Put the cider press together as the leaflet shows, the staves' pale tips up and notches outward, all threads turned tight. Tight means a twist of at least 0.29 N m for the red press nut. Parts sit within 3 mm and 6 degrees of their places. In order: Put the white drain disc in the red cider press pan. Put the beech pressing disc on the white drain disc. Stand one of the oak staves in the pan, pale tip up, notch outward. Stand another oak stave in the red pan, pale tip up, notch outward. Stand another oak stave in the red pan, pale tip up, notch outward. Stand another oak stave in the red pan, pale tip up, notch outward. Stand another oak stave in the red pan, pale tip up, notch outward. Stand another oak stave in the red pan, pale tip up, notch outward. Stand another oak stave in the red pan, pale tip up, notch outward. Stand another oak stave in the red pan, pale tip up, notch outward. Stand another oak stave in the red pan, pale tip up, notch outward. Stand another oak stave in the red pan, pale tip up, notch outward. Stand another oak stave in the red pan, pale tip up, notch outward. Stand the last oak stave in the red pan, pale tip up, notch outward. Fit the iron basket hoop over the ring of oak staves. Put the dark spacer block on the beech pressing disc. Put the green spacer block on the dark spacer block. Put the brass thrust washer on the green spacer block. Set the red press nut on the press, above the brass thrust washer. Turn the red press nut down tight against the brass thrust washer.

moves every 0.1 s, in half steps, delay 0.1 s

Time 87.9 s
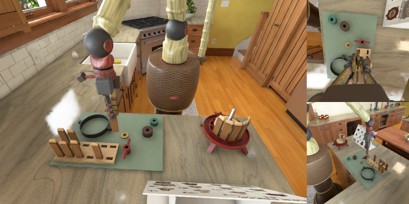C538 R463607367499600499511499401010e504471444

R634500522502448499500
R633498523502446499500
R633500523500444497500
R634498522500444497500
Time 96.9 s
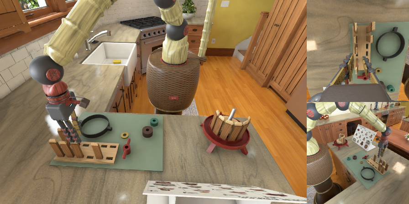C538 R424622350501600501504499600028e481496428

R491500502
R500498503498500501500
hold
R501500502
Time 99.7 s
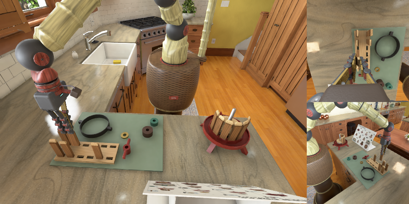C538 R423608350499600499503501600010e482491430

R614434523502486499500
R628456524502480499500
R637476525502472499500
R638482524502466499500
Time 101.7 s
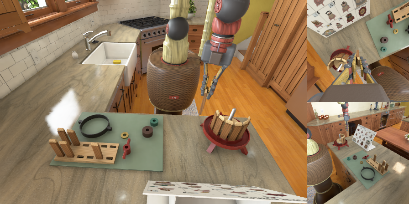C538 R555583373498600500409498541010e541455465

R642486526502464496500
R642488526502464499500
R641492527502468499500
R641498527500474497500
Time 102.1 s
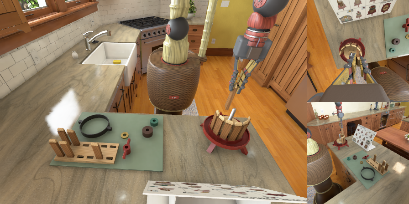C538 R582580378498600500401498517010e549455466

R634518525500480497500
R621546522500486497500
R585586516
R546616509500496497500
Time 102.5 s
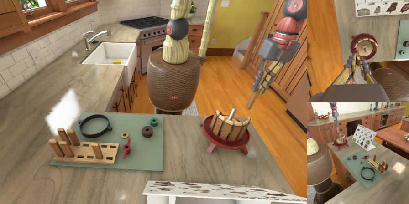C538 R607585382499600500400499505010e559458463

R517632505
R505624503499500498500
R503600503
R503572503
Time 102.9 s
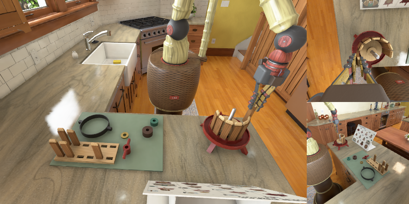C538 R610609382499600501400499504010e568467452

R503540503
hold
hold
R504500502
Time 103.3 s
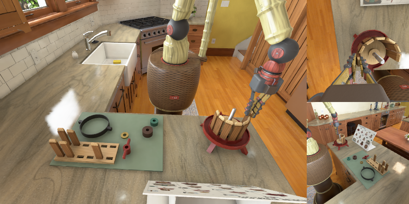C538 R610616382500600501400499504010e570471449

R504502502
R503504503500500500500
R498508504
R495512504500500497500
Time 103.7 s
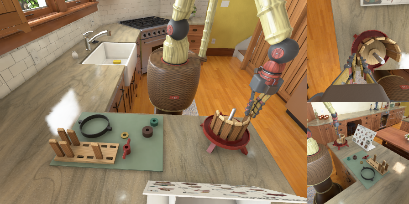C538 R610617382500600501400500504010e570471448

R498512504
R501512504
R504512505
R503514503
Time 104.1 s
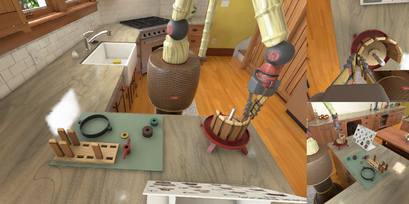C538 R609619383501600501400501504010e570472448

R503514503
R503514503
R503514503
R503512503
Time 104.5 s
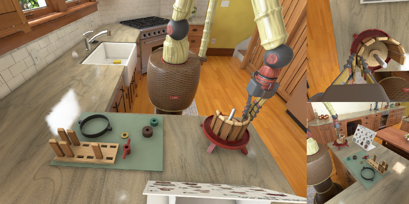C538 R609622383501600501400501504010e571473446

R503512503
R501502504
hold
R503502503
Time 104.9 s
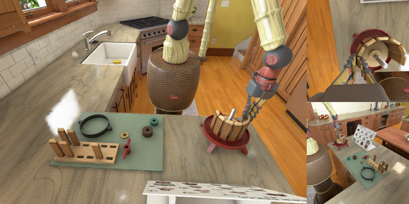C538 R609622383501600501400501504010e571474446

hold
hold
hold
R503502503500500500514
hold
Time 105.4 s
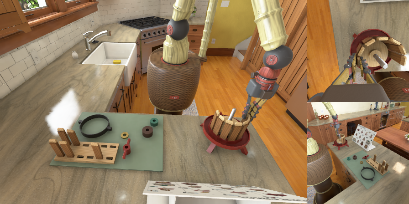C538 R609622383501600501400501504010e571474446

hold
hold
hold
hold
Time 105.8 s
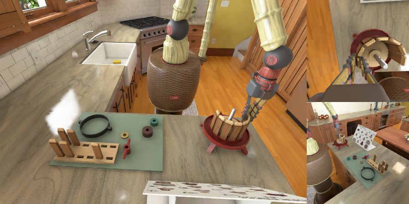C538 R609622382501600501400501504016e571474446

hold
hold
R503494503
R503474503
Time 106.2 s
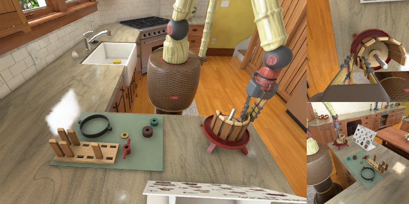C538 R609622383501600501400501504024e571474446

R503448503
R501422504
R490412503
R456424500500502500500
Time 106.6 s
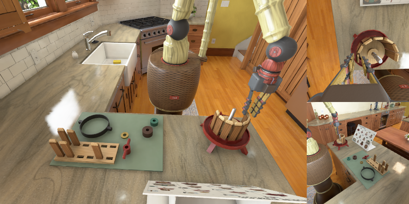C538 R609613383501600501400501504024e568469451

R421452495501506502504
R390480492501510502500
R376502490500516503500
R370510492500522503500
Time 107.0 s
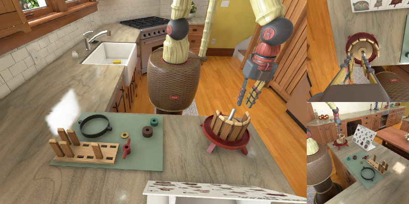C538 R595601381502600501400502507024e558462457

R370510492500526503500
R371510494500530503500
R370512495500534503500
R368510494500534503500
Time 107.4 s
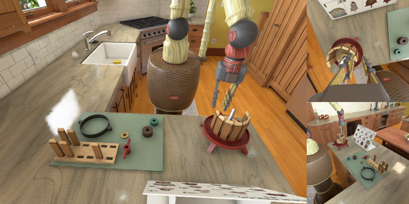C538 R568603379502600501403502524028e548461458

R367512492500534503500
R369512491500536503500
R369510491498536504500
R369510491498536504500
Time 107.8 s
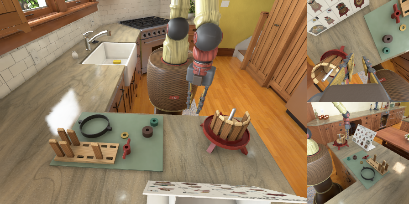C538 R541605377502600501412502547028e538461457

R367510492500536503500
R368510494500536503500
R367510492500534503500
R367510492501534504500
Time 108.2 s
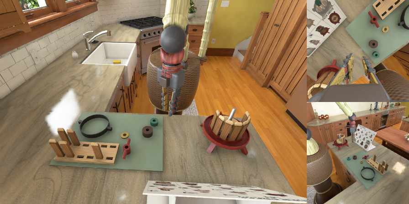C538 R514607375502600500426502568028e528462454

R367510492501536504500
R368510494498536504500
R368512494498536504500
R368512494500536503500
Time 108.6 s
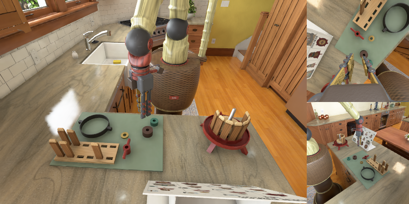C538 R488609373502600500445501584028e516466450

R369512491500536503500
R369510491500534503500
R367510492500534503500
R368510494500536503500
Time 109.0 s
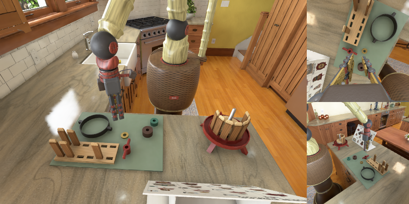C538 R461611371501600500467501594028e503472445

R368510494500536503500
R368512494500532503500
R368510494500526503500
R370512492500522503500
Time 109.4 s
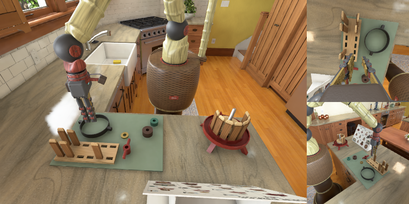C538 R434613369501600500491500600028e488480441

R373514493500518503500
R384524494500512503500
R407536496
R443542500498502504500
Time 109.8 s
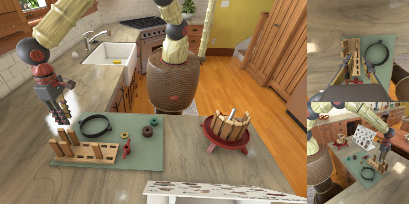C538 R408615367501600501503499600028e473493437

R476538502
R495522504
R503508503498500501500
hold
